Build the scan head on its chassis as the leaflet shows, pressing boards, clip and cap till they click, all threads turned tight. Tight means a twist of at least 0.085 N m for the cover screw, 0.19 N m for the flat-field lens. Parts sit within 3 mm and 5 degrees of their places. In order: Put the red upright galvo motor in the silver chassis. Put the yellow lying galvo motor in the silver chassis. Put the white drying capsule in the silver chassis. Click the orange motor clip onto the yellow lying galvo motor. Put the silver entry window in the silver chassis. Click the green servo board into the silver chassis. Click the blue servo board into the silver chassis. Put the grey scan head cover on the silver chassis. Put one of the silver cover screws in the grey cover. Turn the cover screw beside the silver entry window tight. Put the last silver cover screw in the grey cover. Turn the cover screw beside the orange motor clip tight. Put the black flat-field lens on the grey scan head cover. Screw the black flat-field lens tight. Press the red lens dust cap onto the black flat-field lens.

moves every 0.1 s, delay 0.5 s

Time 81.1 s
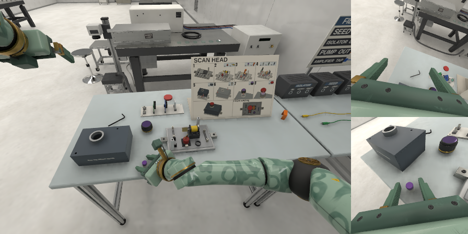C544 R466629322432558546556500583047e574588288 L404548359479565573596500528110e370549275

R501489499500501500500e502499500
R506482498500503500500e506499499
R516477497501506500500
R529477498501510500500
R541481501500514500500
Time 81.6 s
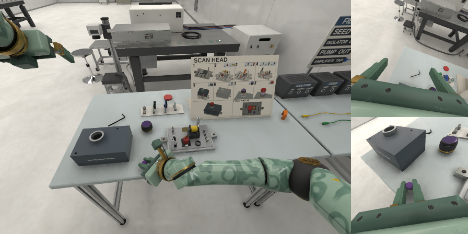C544 R466629322432558546556500583017e574587288 L403548359479565573596500528110e370549275

R549487507500516500500
R551493513500517500500
R549497519500518499500
R548498524500519499500
R546501528500518500500
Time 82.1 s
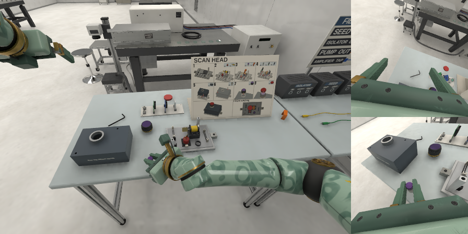C544 R478618322439557555567500574017e583587285 L403548359479565573596500528110e370549275

R543503530500517500500
R539503530500515499500
R532504527500512499500
R524505522501509500500
R517505516501506500500
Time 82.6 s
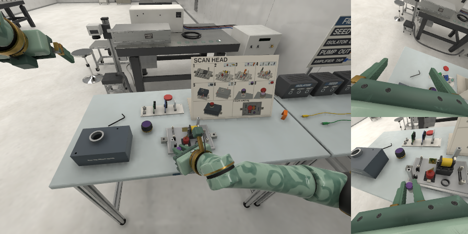C544 R504616332460558571587501549017e596587278 L403548359479565573596500528110e370549275

R510505510500504500500
R505504505
R502503502500501500500
hold
hold
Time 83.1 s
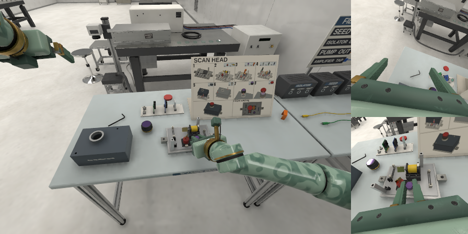C544 R519619345475557578595500531017e600585276 L403548359479565573596500528110e370549275

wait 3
R499503500
R498506500501500499500
R499507499
R500506499
R500505500
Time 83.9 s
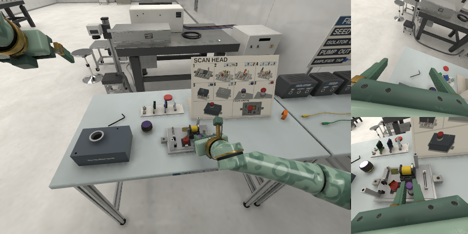C544 R520620347477558578596500528017e600586276 L403548359479565573596500528110e370549275

R500503500
hold
hold
hold
R500502499
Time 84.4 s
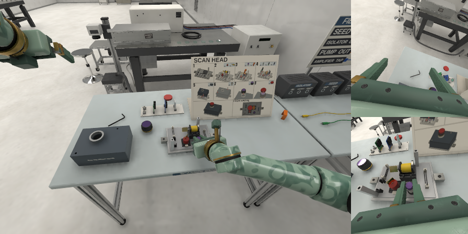C544 R520624347477557579596499528017e599587275 L403548359479565573596500528110e370549275

R500503500
R500503500
R500502499
hold
hold
R500502499500500500510
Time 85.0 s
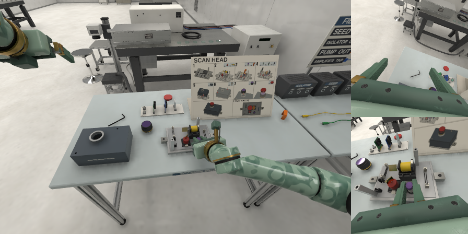C544 R520625347477557579596499528017e599588275 L403548359479565573596500528110e370549275

hold
hold
R500499500
hold
hold
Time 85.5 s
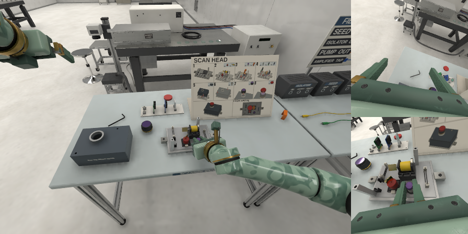C544 R520625347477557579596499528027e599588275 L403548359479565573596500528110e370549275

hold
R500493500
R500485500
R502477498
R507472496
R517473489
R526477482
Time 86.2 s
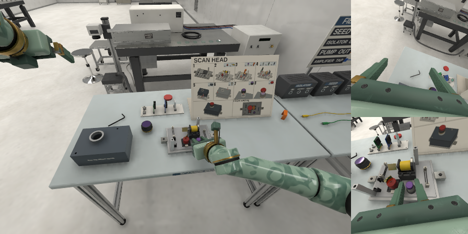C544 R520625347477557579596499528027e599588275 L403548359479565573596500528110e370549275

R533483477
R535490476
R532497478
R527501481
R520505486
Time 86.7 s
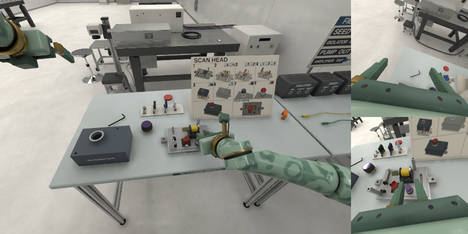C544 R527612342477557579596499528027e607581273 L403548359479565573596500528110e370549274

R514506491
R507506495
R503505498
R501503499
hold
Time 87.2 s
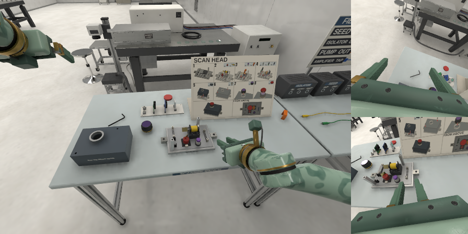C544 R542610332477557579596499528027e621575259 L403548359479565573596500528110e370549275

hold
hold
B501498501
B502492505
B504484510
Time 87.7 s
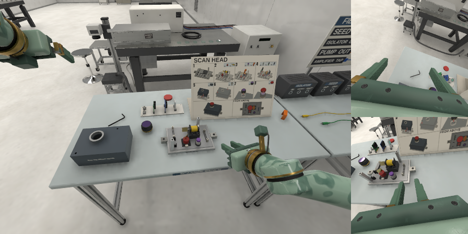C544 R544612330477557579596499528027e622574257 L403548359479565573596500528110e370549275

B507475514
B509466519
B511458524
R501500500 B513452528
B515446531
B517441534
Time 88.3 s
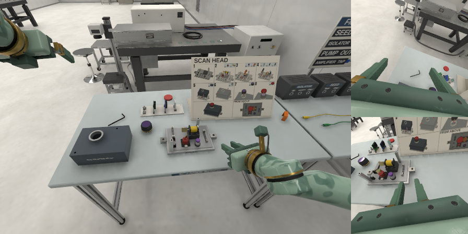C544 R544612331477557579596499528027e624574258 L404548359479565573596500528110e372549274

B519437536
B519434537
B519433538
B519433539
B519434538
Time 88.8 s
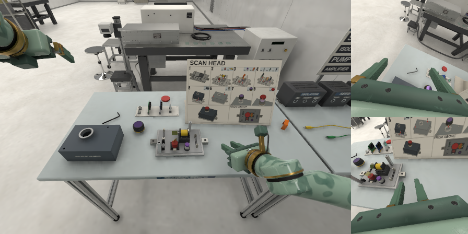C544 R544612331477557579596499528027e625574260 L404548359479565573596500528110e373549274

B519436537
B518439535
B516444532
B514449529
B512456525
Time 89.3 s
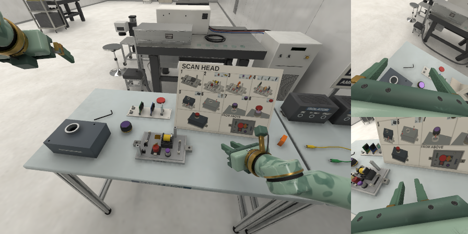C544 R544612331477557579596499528027e625574260 L403548359479565573596500528110e373549274

B510463521
B508471516
B505480512
B503489507
hold
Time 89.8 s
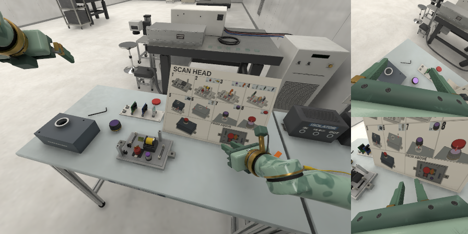C544 R544612331477557579596499528027e623574258 L403548359478565573596500528110e371549274

hold
hold
hold
R506495498498499499508
R513492496495498498526
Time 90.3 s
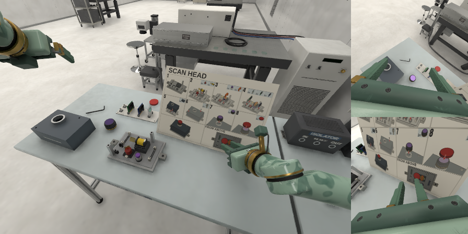C544 R544612331477557579596499529027e622574257 L403548359478565573596500528110e369549275

R524492494490496497500
R533495491486494496516
R537498489484494495500
R537500489484494494515
R536501490484493494500
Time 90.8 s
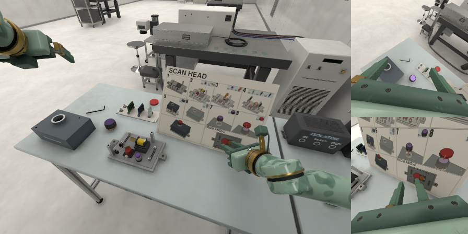C544 R546611330477559578596499529049e624571256 L403548359479565573596500528110e370549275

R535503489484493493500
R535505489484493493500
R536506489484493492500
R533508490486494493500
R530510492488495494500
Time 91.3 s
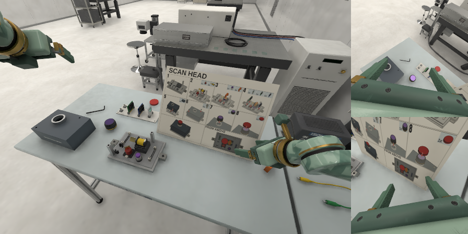C544 R563610325476578557592499540084e632555247 L403548359479565573596500528110e370549275

R523512494491496494500
R515513496494497495500
R508510498496498497500
R503506499
R501503500499500499500
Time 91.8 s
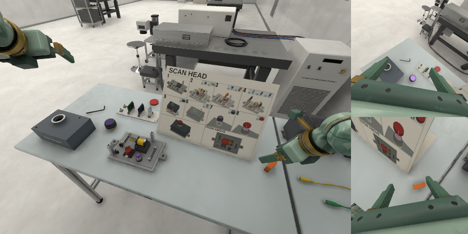C544 R581613319482593531586500551084e633551244 L403548359479565573596500528110e370549275

hold
hold
hold
hold
R499505500500499500495
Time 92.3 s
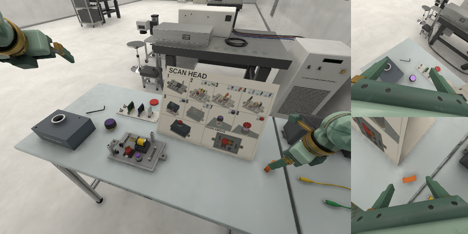C544 R587619318486596522584500554084e632553246 L403548359479565573596500528110e370549275

R497511500500499500486
R497517501
R498519502
R498517502
R498513501
R499508501
